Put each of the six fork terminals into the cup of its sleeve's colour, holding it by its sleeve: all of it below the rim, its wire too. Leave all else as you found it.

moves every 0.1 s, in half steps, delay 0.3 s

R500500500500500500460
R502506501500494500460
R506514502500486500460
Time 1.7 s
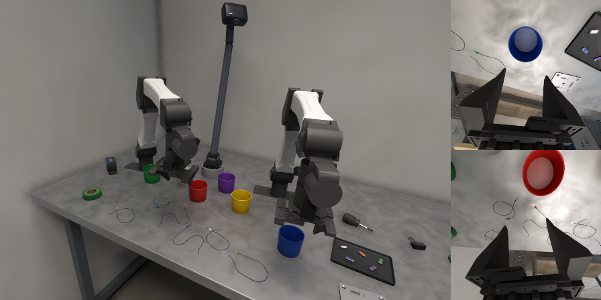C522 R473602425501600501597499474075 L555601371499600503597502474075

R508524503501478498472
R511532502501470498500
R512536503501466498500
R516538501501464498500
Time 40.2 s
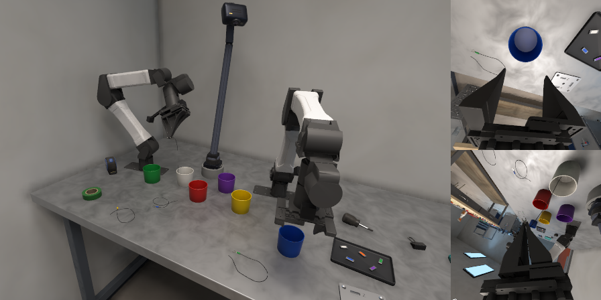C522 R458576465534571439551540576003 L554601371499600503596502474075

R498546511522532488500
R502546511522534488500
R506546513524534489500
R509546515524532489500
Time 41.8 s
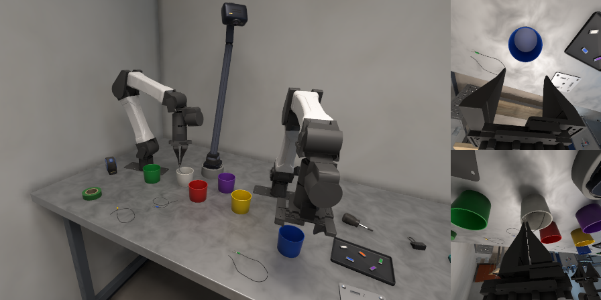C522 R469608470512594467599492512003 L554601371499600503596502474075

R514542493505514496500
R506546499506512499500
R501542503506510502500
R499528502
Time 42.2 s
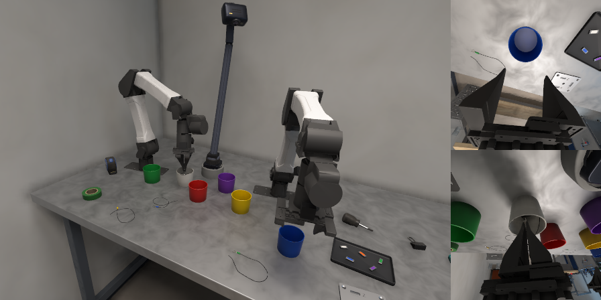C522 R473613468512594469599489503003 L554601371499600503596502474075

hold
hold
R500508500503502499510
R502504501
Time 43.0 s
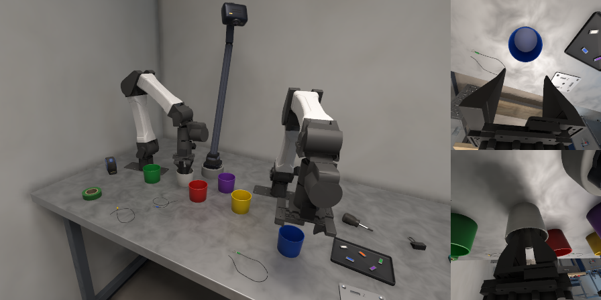C522 R473618468510595470599489499013 L554601371499600503596502474075

R491432463501494496500
R477450447502488497500
R465470429501486498500
R455486415499484497500
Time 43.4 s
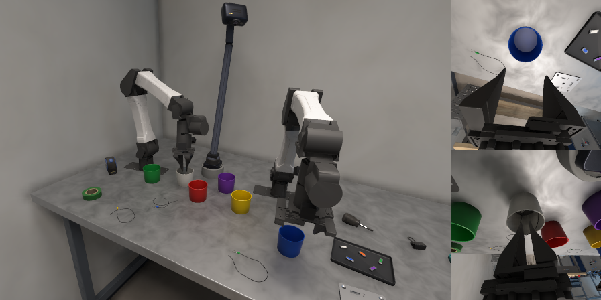C522 R472608465510595471599490500013 L554601371499600503597502474075

R448506408498482496500
R443518408495482497500
R434522411492482497500
R423528421492484497500
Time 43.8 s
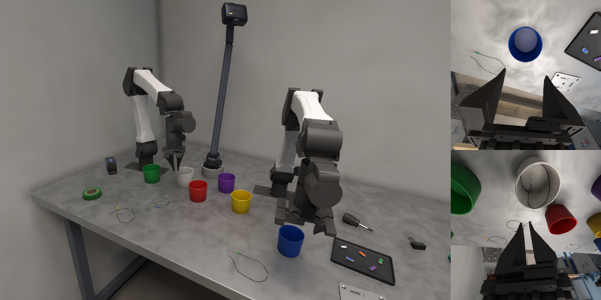C522 R463606449514595472599489511013 L554601371499600503596502474075

R415532430491484499500
R411534439492486502500
R411528446489486502500
R411522453489486502500
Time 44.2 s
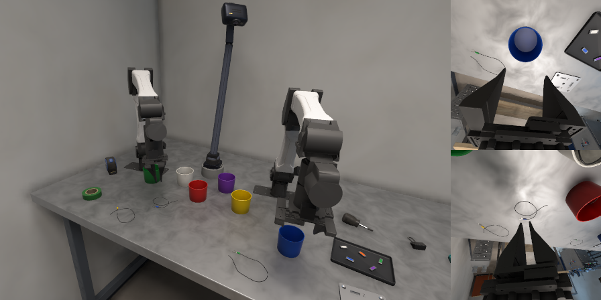C522 R446610431519592466597489524013 L554601371499600503597502474075

R415516461488488504500
R421514467489490505500
R434512476491492503500
R449512483493494503500
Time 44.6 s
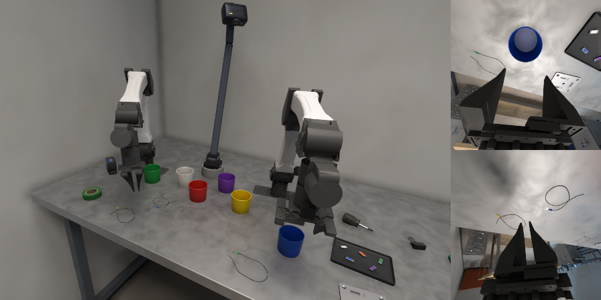C522 R428612421519589459594495532013 L554601371499600503597502474075

R471510490496496502500
R488510497
R497510501501498498500
hold
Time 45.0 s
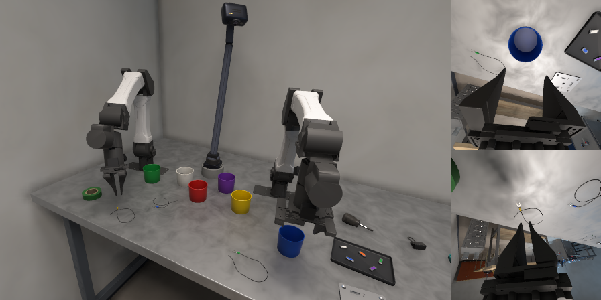C522 R420613418518588455593499536013 L554601371499600503597502474075

hold
R499530494502500501500
R499552490
R499560490503500502500
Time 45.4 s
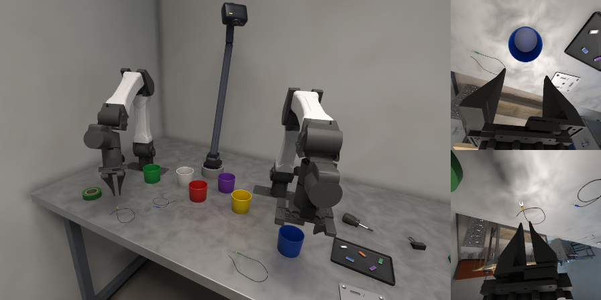C522 R420613418518588455593499536013 L555601371499600503597502474075

R500554493
R501544496
R502538501
R501528506
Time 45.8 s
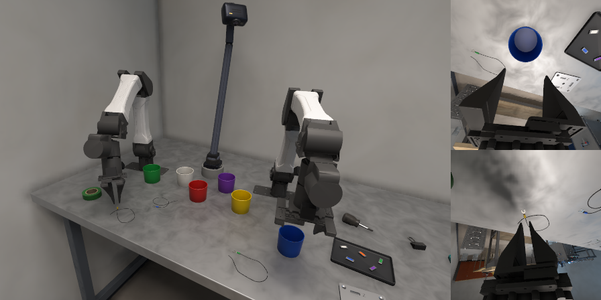C522 R420622416518588456593499536013 L554601371499600503597502474075

hold
hold
R503520507503500502487
hold
hold
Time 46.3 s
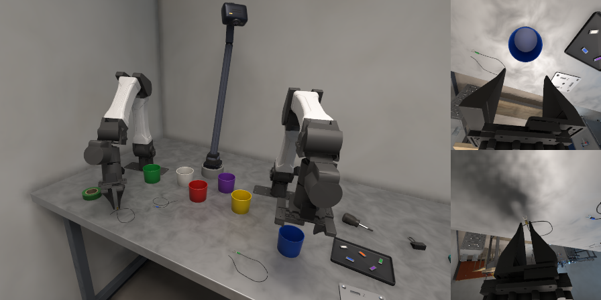C522 R420624415518588455593499536013 L554601371499600503596502474075

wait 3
R499496509503500499500
R497470508
R503440507499500497500
R513410492493502496500
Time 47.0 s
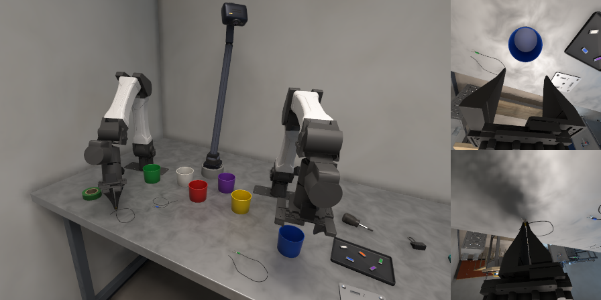C522 R419624415517588455593500536003 L554601371499600503596502474075

R534400474492508490500
R554406466496512488500
R573412469500514486500
R579418475503516485500
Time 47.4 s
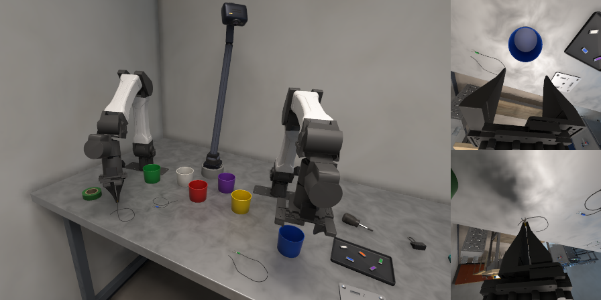C522 R420615417518588457594498534003 L554601371499600503596502474075

R581426479507518483500
R583428483507518483500
R585428491507518483500
R588426498507516483500
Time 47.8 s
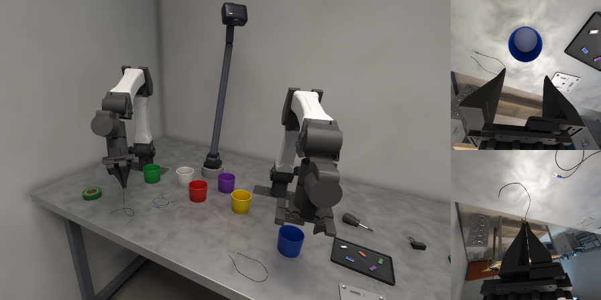C522 R434598411522586454596488525003 L555601371499600503597502474075

R590428502507516483500
R593432504508518481500
R598436507509518479500
R596438510509516479500
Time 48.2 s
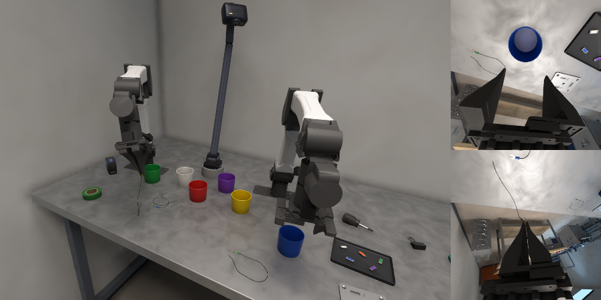C522 R454582409529584454596474512003 L554601371499600503596502474075

R597436516509516479500
R597436520510516481500
R597438528512516479500
R595444534513516480500
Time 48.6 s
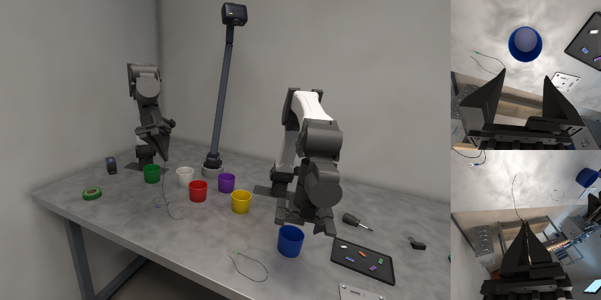C522 R473569411537581454591459500003 L554601371499600503596502474075

R593456544514516478500
R594466550515516477500
R594472554518516476500
R592468553516516475500
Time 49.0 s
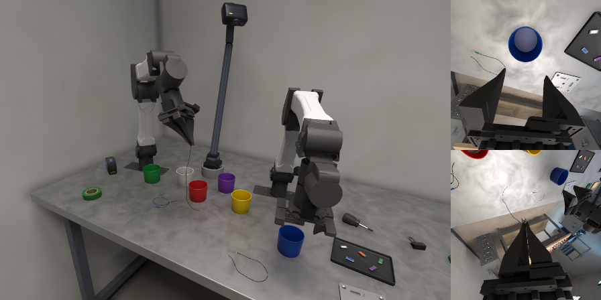C522 R492557417545578456583446488003 L555601371499600503597502474075

R587468553516516475500
R577468551514514476500
R566472546512512479500
R552474541509508482500
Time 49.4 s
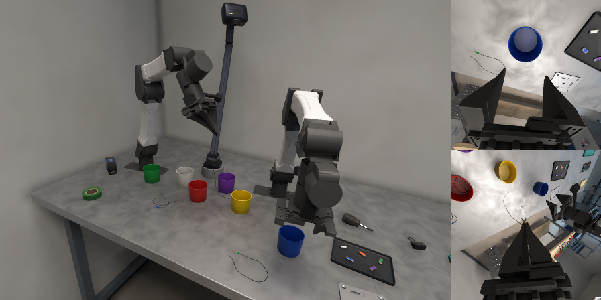C522 R509551429553575461571435472003 L554601371499600503596502474075

R539478535507506486500
R532480528506506487500
R522482521504504491500
R513486513502504494500
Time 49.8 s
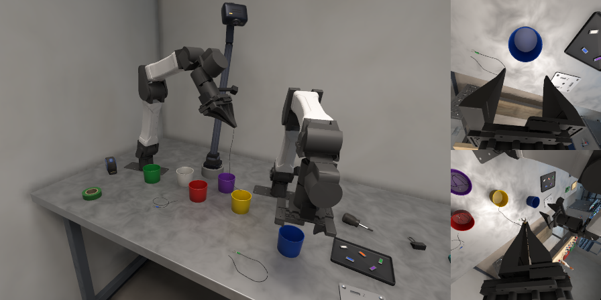C522 R518548436559572463563431464003 L554601371499600503596502474075

R506488506
hold
hold
hold
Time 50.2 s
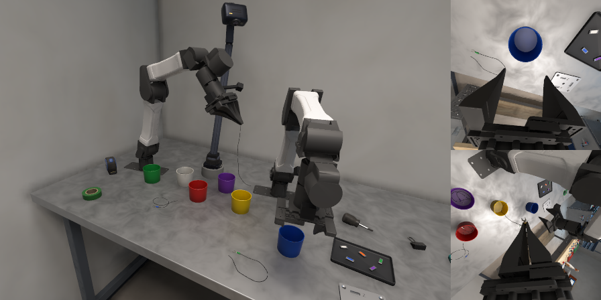C522 R522547440560571464559430460003 L554601371499600503597502474075

hold
hold
hold
hold
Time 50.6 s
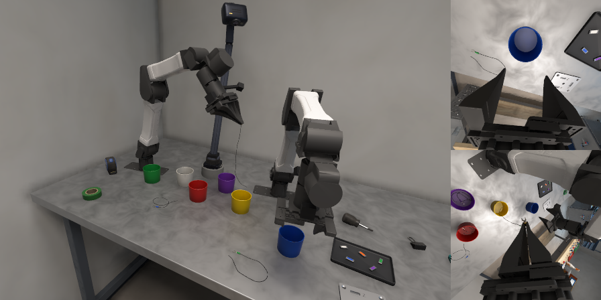C522 R522547440560571465559430460003 L554601371499600503596502474075

hold
R495492497498502496500
R487496491498504496500
R482504491498506496500
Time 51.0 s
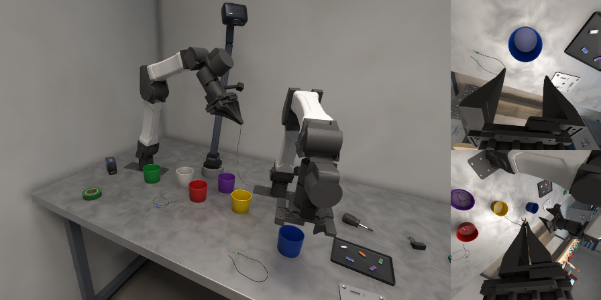C522 R522547440560571465559430460003 L554601371499600503596502474075

R481510485499508497500
R484520485499508497500
R487528484
R492536490496500499500
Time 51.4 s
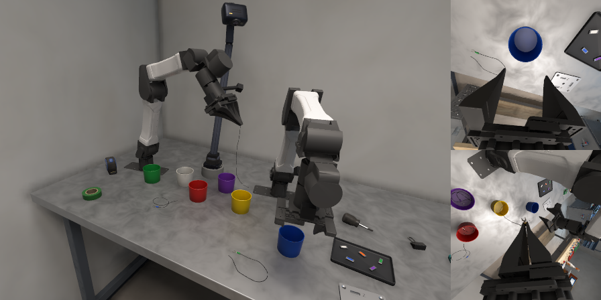C522 R520548439560571463558430459003 L554601371499600503597502474075

R502538494493494503500
R514536497489482510500
R522532500486472515500
R533534500485466516500
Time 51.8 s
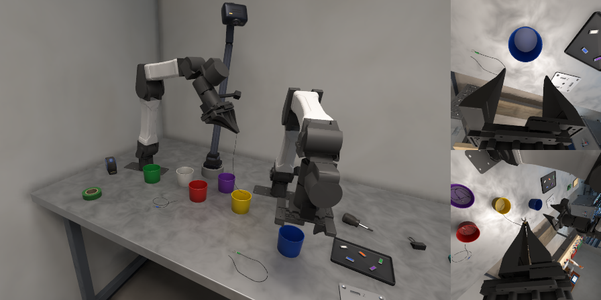C522 R519556437559571462558430459003 L555601371499600503597502474075

R538540504488462518500
R536544504487462520500
R528542504488462518500
R516536508486462517500
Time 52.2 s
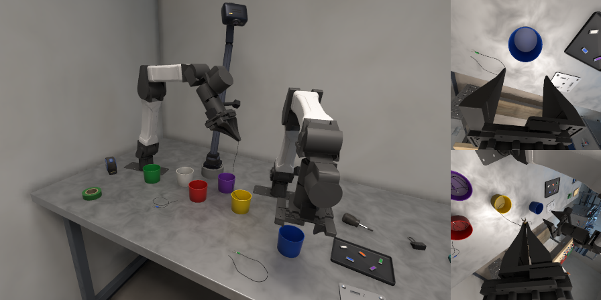C522 R524563436559574467572434479003 L555601371499600503597502474075

R510532511486462517500
R503532514486462515500
R501534513486462515500
R498536511486462515500
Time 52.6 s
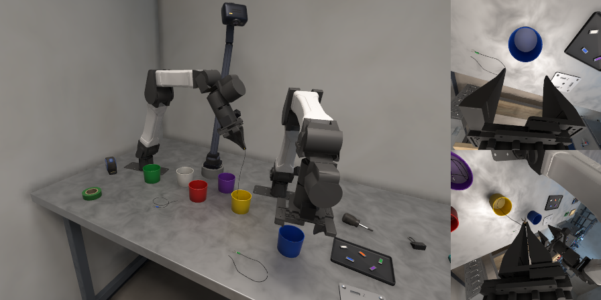C522 R527570437557578473581442504003 L554601371499600503596502474075

R498540511487460516500
R496540509487462516500
R495540511487462516500
R493540510488460514500
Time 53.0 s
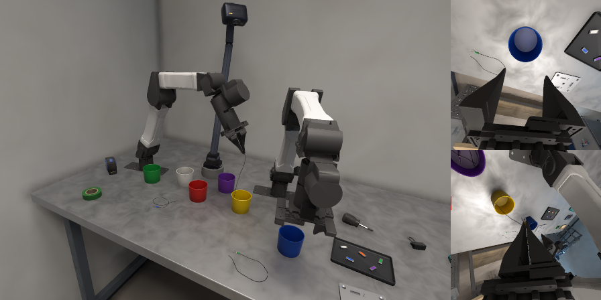C522 R527574438556580478582450527003 L554601371499600503596502474075

R491542511488460514500
R490544508488460514500
R488548507490460515500
R491552503490460515500
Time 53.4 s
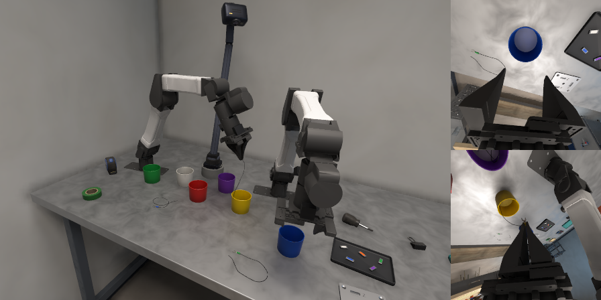C522 R525581439554582483576461552003 L554601371499600503596502474075

R491552503490460515500
R489550502491460513500
R490548501492460512500
R489548498492460512500
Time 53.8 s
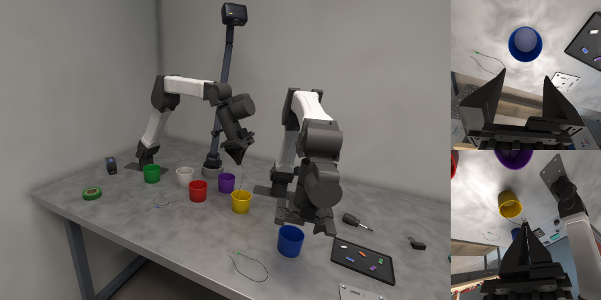C522 R524586439552585488563472573003 L554601371499600503596502474075

R491548496491460511500
R490548493491460511500
R489548491491460511500
R490548489492462509500
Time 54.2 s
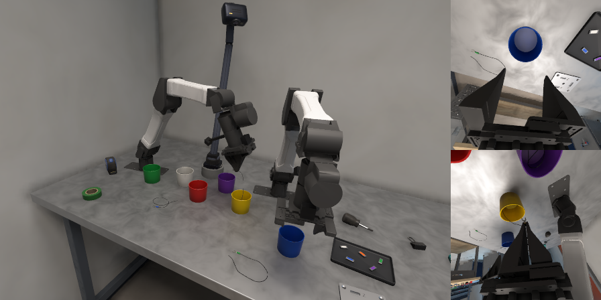C522 R523593437550586494543482589003 L554601371499600503596502474075

R490548486492462509500
R495544482492462509500
R503542478491460506500
R516536472492460504500
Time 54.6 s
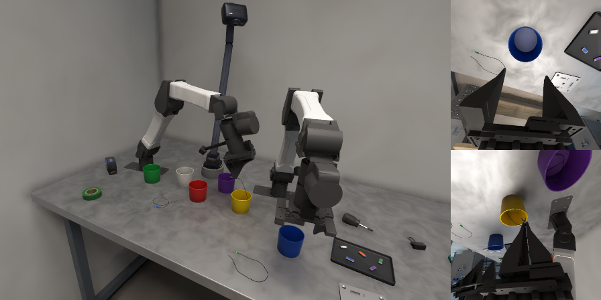C522 R522599435547588499519492598003 L554601371499600503596502474075

R527528470492462502500
R529528474490466501500
R523534479493472500500
R514544483494478501500
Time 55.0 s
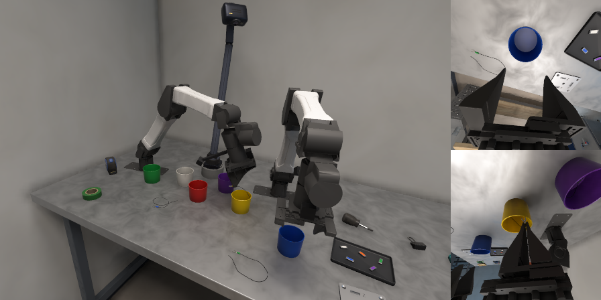C522 R524606430543590505489500599003 L555601371499600503597502474075

R510552492497482501500
R508552496499486502500
R503552499501488503500
R498542499
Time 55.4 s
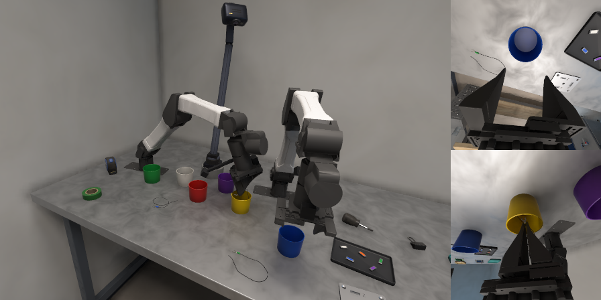C522 R528612427543590506474506596003 L554601371499600503596502474075

R498530503
hold
hold
R499520502503496502510 L492502502500492500460
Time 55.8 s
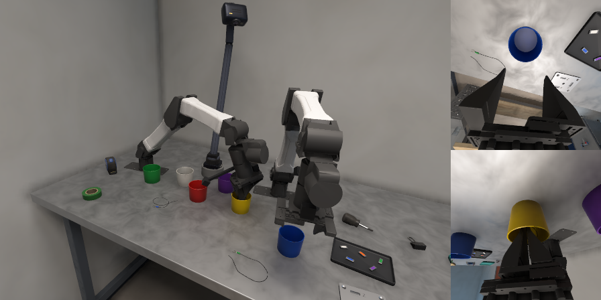C522 R528616427543590507470507595003 L555601371499600503597502474075

R501518503 L481504504498482499460
R501502503 L471506507498474499460
R499476497 L463506509497468501476
R495446497498498499500 L460506507496464499500
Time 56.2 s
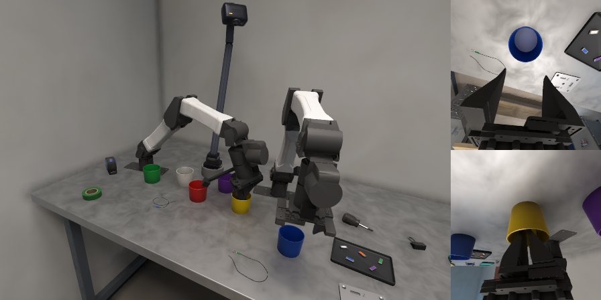C522 R528617427542590508469506595013 L554601371499600503597502477052

R483426496498498496500 L458506506496460499500
R457420500495498497500 L457508507496460499500
R433410504492496495500 L457508507496462499500
R411412508487494494500 L458508506497462501500
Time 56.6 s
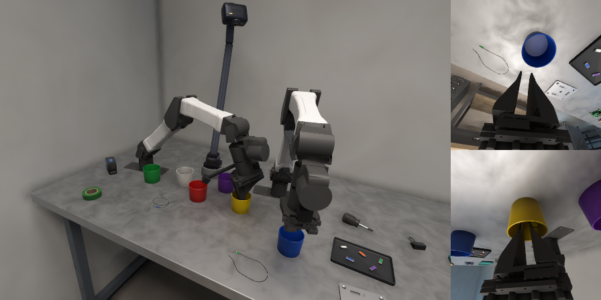C522 R528611426542590508469507595013 L547604373499600504600501500017

R391428512486494496500 L459508504497460501500
R386452513486496496500 L459508504497460501500
R385470515488498500500 L459508504497460501500
R384478512489500502500 L458508501497460501500
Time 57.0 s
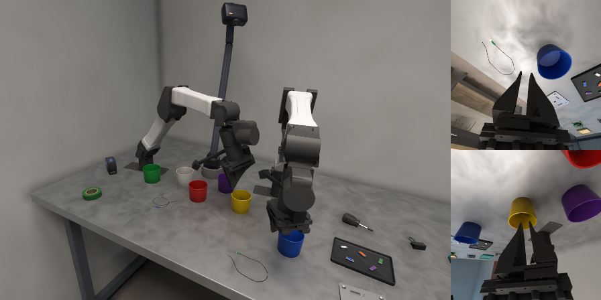C522 R514597428543590505466511594013 L540606375499600503597500526017

R382476509489502502500 L460508502497460501500
R376478510490504501500 L458508501497460501500
R374480513489506502500 L460508502497460501500
R376490524491506503500 L464508500497462501500
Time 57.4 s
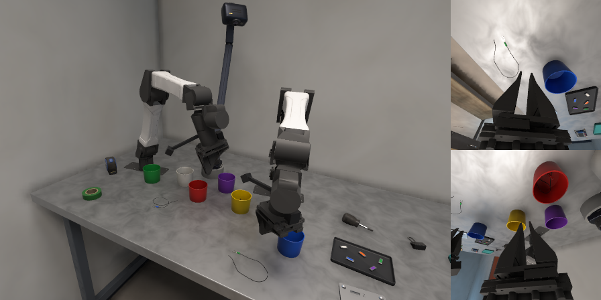C522 R489591431542591499466517592013 L532609375499600504584499554017

R378496532491506503500 L466508501497462501500
R379502531492510504500 L466508501497462501500
R382506523492514504500 L468508501497462501500
R380510515494522506500 L473506501497468501500
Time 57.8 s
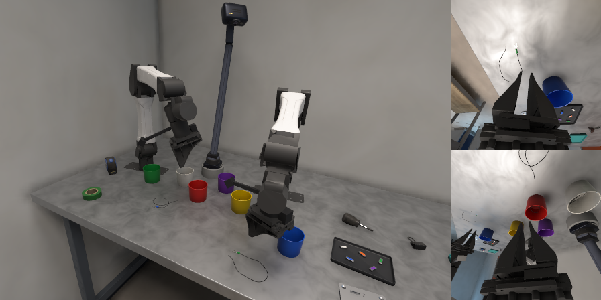C522 R468588433542591491470523593013 L526612376499600504569498572017

R379510514494526506500 L478502500497476501500
R384512517494530506500 L484498499496486502500
R384516524493532507500
R388520532495534508500
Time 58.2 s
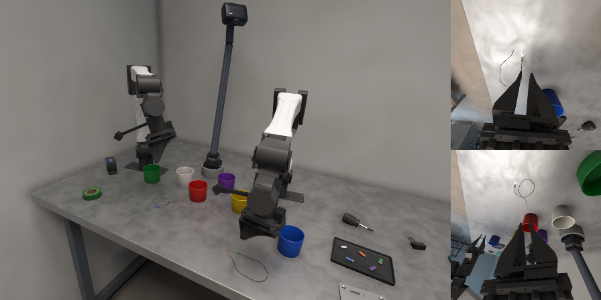C522 R445589436537591481481527594013 L521614376500600504551497586017

R393522535495534508500 L496494499
R398526531496534507500
R399528522497536508500
R403530513496536507500
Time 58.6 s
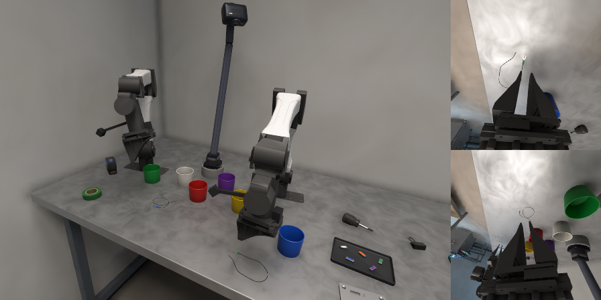C522 R423591440528591469501532595013 L520615376499600504547497588017

R408530509495534508500
R411530511497532508500
R415528516497530508500
R429526520499526504500
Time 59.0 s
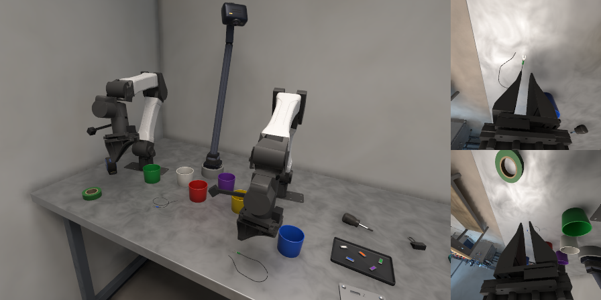C522 R403596444515591462522535591013 L520615376499600504547497588017

R445524521502522504500
R470518514
hold
hold
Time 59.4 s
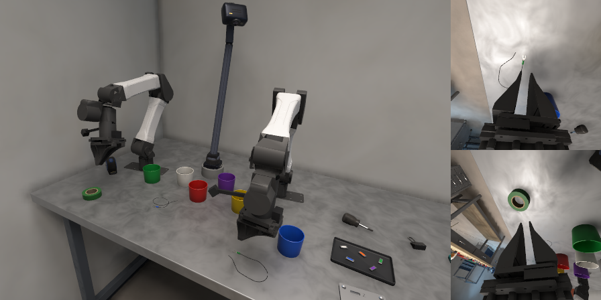C522 R388600447503591458537538585013 L520615376499600504547497588017

R496506502
hold
L494498498
L492518495499500502500
L489540491502502501500
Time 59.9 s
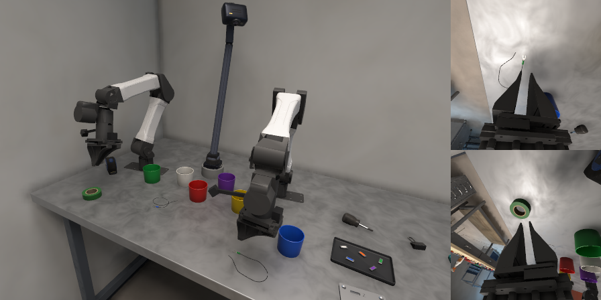C522 R386601448501591459540538584013 L520615376499600504547497588017

L488558492504502501500
L492566502
L495560508507502500500
L495548508
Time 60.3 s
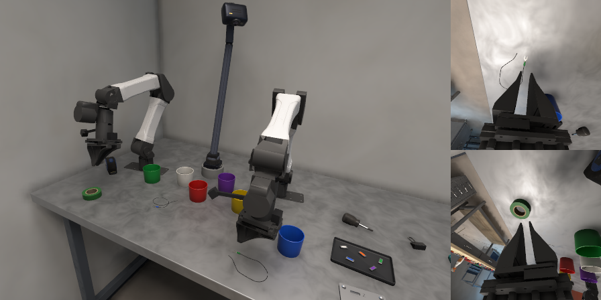C522 R386601448501591459540538584013 L519620374499600504548497588017

L494532506
L494520506
hold
hold
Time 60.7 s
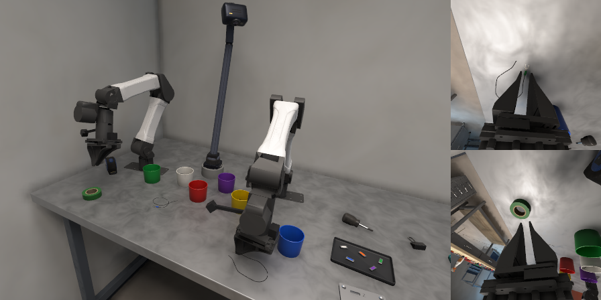C522 R386601449501591459540538584013 L519627375500600506548495588017

L494516506502502501483
hold
hold
L491516499
hold
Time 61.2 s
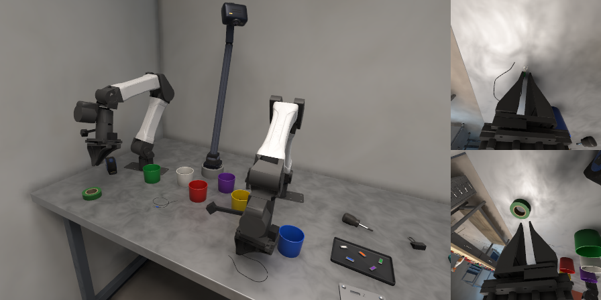C522 R386601449501591459540538584013 L520627376501600507548494588004

hold
L492488497
L491460496498502503500
L483428493494504506500
L467406488489506510500
L439402491488510511500
L413410498488512511500
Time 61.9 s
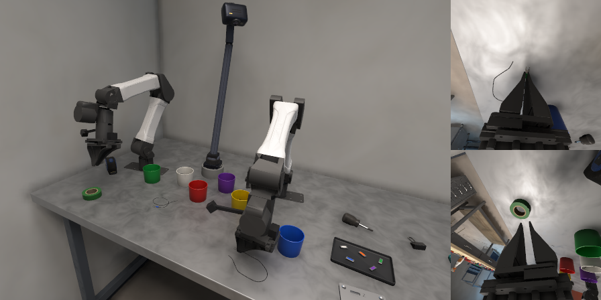C522 R386601449501591459540538584013 L520624376501600508548492587003

L400420511490514512500
L399424520493516514500
L402428529496516514500
L406432534497516512500
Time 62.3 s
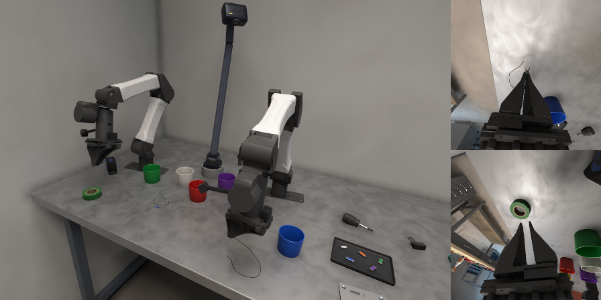C522 R386601449501591459540538584013 L508609374496600501554501584003

L409438543497516512500
L409440551497516512500
L406440560496518514500
L405440564495518518500
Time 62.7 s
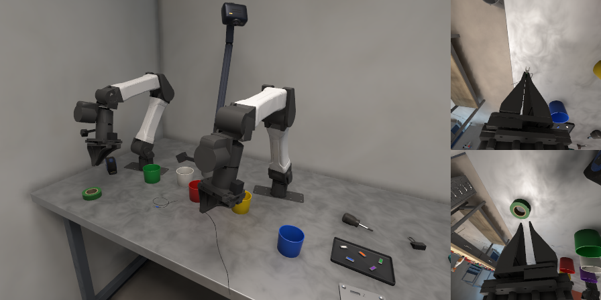C522 R386601449501591459540538584013 L487592380485599495564514576003

L409442569495518518500
L415444571497518519500
L416438577495518523500
L422434583492520526500
